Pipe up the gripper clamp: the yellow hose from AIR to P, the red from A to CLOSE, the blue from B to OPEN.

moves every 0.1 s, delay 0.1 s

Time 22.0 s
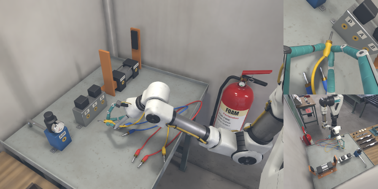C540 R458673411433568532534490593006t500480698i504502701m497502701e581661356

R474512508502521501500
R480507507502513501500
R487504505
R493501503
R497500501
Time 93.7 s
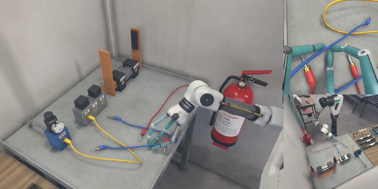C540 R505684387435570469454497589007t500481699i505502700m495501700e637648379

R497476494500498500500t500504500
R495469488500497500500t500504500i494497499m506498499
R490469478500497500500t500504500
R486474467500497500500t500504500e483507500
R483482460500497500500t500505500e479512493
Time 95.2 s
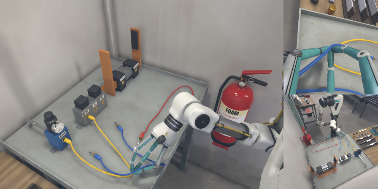C540 R488675348439570462444497583000t500494701i504505702m495503701e616658367

R496519488
R498512493
hold
hold
hold
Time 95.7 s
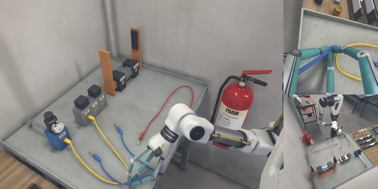C540 R487681344440570460442497582000t500495700i503505701m496502701e616658366

hold
Rt500497499i504499499m499502499
hold
Rt500497499i503499499
Rt500497499i500498500
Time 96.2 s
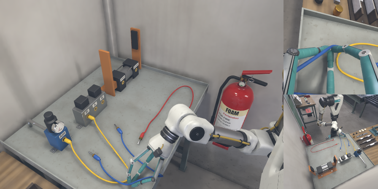C540 R487681344440570460442497582002t500491699i506505700m494503700e616658366

Rt500497499i500499500
Rt500496500
Rt500495500
Rt500494500
Rt500494500
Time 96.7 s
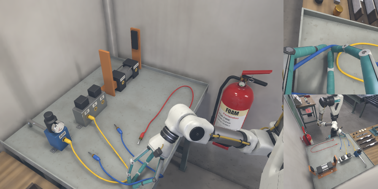C540 R487681344440570460442497582008t500483699i506504700m494503700e616658366

Rt500494501
Rt500493501
Rt500494500
Rt500495500
Rt500494500
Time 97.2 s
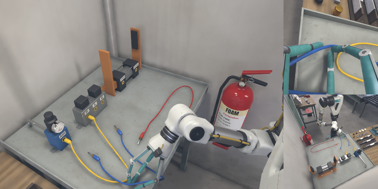C540 R487681344440570460442497582014t500473699i506504700m494503700e616658366

R501498500
R508496504
R516491510
R528480520500497501500
R536468531501494501500
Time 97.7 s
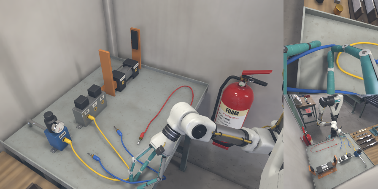C540 R489680346440570460442497581018t500469700i506504700m494503700e618658367

R533465548501488501500
R524467564502484501500e512468575
R514474578502481502500e501464579
R506480585501480502500e492462575
R502484588501479503500e485463568
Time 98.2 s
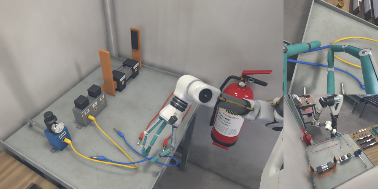C540 R500668372448570451427494568018t500469700i506504700m494504700e624645395

R500486579501482503500e481468555
R500490552500488502500
R500493525500494501500
hold
hold
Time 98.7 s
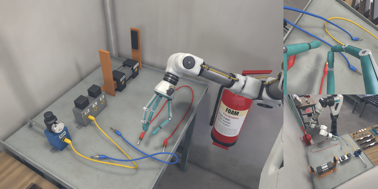C540 R501665392455569443417491555018t500469700i506504700m494504700e619637408

hold
hold
R500499489500499500500
R500500477500498500500
R500503458500496501500
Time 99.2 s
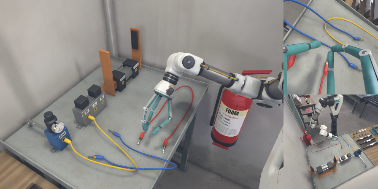C540 R500665390456569443416491554018t500469700i506504700m494504700e619638408

R500504444501495501500
R500504444501494501500
R499502457501494501500
R499499496500494501500e494499504
R499496536500494501500e491489517
